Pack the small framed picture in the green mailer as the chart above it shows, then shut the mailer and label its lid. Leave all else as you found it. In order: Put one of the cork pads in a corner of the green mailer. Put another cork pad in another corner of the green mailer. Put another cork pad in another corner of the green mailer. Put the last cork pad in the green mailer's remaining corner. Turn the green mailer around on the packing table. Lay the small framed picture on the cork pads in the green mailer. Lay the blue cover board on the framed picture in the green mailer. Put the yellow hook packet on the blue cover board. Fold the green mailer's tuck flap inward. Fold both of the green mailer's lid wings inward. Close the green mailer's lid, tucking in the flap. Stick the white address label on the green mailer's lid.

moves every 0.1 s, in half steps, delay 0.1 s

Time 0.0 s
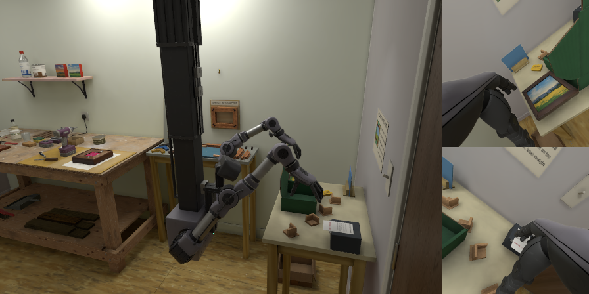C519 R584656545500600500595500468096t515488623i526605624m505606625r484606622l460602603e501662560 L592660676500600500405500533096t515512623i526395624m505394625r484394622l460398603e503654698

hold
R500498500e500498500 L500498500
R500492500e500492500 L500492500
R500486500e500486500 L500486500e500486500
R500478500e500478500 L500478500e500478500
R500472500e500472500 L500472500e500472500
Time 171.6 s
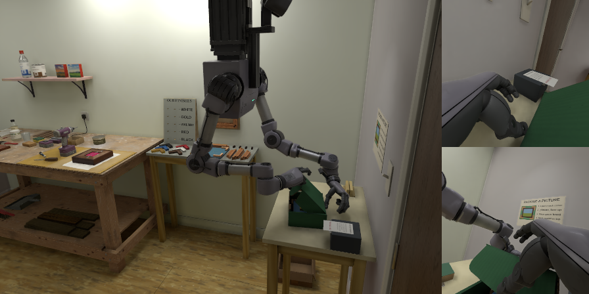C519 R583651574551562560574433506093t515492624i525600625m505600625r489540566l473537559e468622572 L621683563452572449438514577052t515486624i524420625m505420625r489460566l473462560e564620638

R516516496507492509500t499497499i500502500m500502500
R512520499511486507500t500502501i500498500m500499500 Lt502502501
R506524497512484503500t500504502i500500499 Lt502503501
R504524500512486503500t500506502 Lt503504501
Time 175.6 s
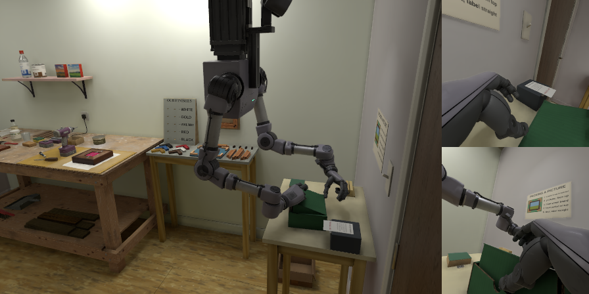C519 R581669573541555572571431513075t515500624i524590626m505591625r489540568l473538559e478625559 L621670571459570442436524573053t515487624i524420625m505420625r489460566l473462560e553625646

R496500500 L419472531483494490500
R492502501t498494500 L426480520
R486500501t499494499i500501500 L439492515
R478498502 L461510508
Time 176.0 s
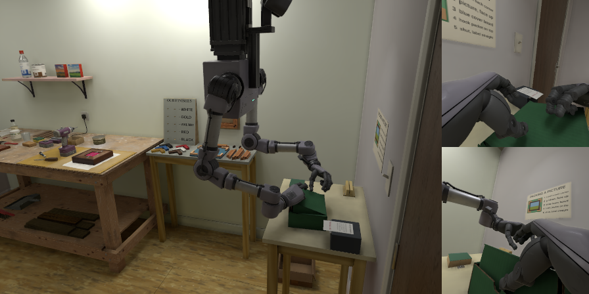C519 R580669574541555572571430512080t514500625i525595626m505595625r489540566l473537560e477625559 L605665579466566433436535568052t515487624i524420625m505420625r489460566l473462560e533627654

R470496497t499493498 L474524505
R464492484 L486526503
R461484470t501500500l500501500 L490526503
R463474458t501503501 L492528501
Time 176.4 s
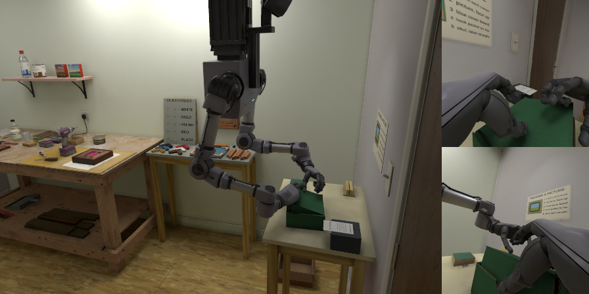C519 R575668572541555572571431513087t513494624i525596626m505596625r489540566l473537559e471624557 L599668580466566433436535568051t516485624i524420625m505420625r489460566l473462560e528626655

R469468453t501504501 L492528501t499502500
R477466452 L494524501t499503500
R483466458t501501500 L496520500
R488470467 L498516500t499504500
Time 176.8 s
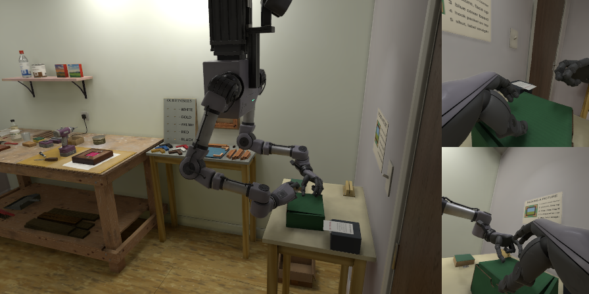C519 R568662563541555572571431513083t514497625i525596626m505596625r489540566l473538559e463619545 L598673581465566433436535568050t515484624i524420625m505420625r489460566l473462560e528627656

R494478479 L500512500
L498510500t497505500
Lt495506500
Lt494507500
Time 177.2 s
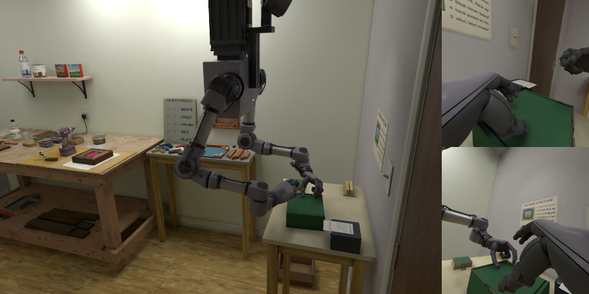C519 R566657558541555572571430513083t515498625i525596626m505596625r489540566l473538559e460615537 L598675581465566433436535568049t519484624i524420625m505420625r489460566l473462560e529627656

Lt493508500
Rt500502500i500498500m500497500 L498500498
Rt500504500i500496500m500495500 L498486498t492509500
Rt500504500i500496500 L504472502t492509500
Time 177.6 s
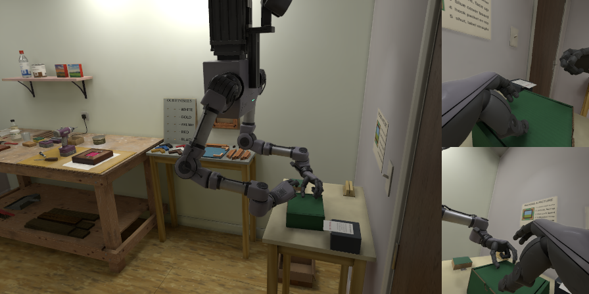C519 R566657558542555572571430512081t515499625i525595626m505594625r489540566l473538559e460615538 L598674580465566433435535568051t516485624i524420625m505420625r489460566l473462560e529627656

R500498500t500504500i500496500m500497500 L517464508
Rt500502500i500499500 L525468509t502497500
R500500500t500506500i500497500m500496499r500500498l500500499 L517482504t504495501
Rt500501500i500499500m500499500r500500499l500499500 Lt504495500
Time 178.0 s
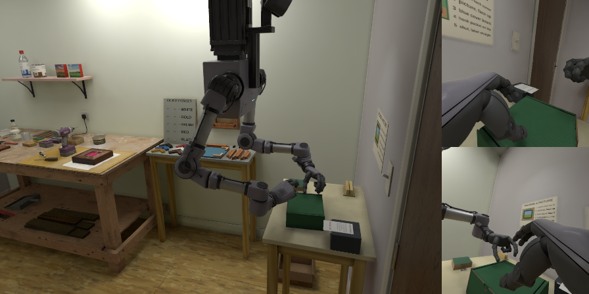C519 R566657558542555572571430512072t515503625i525591626m505590625r489540566l473538559e460615537 L601668582465566433436535568056t512491624i524420625m505420625r489460566l473462560e529627657

Rt500502500i500498500m500499500
Rt500498500i500500499m500502501r500500501
Ri500501500m500501500 B498498501
Ri500501500 B490491504
L498500500 B478480510
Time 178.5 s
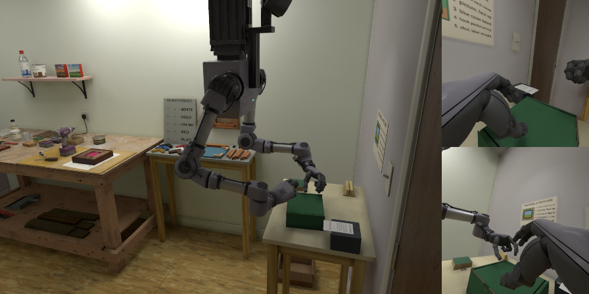C519 R566657558541555572571430512070t515504625i524589625m505590626r489540566l473537559e460615537 L601668582466566433436535568052t515487624i524420625m505420625r489460566l473462560e529627657

B468471514
B464467516
B466469515
B474476512
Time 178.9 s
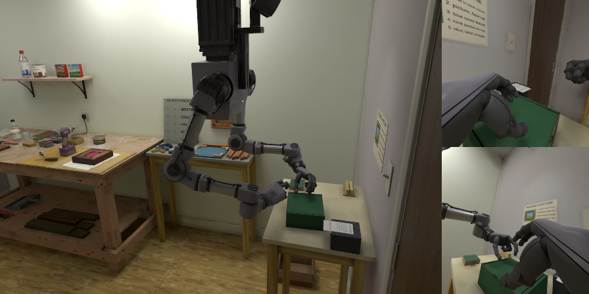C519 R553657554539555574570431515071t515504625i524590625m505590625r489540566l473537559e448615530 L587668580468566432433535566052t515487624i524420625m505420625r489460566l473462560e513627652

B486488506
hold
hold
hold
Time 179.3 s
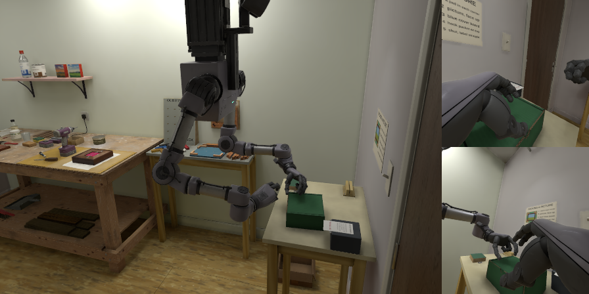C519 R545657552537555575570431517071t515504625i524590625m505590625r489540566l473537559e440615525 L578668578470566431432535564052t515487624i524420625m505420625r489460566l473462560e503627649

hold
hold
hold
R513490493498504496500t500501500i500497500m500498500
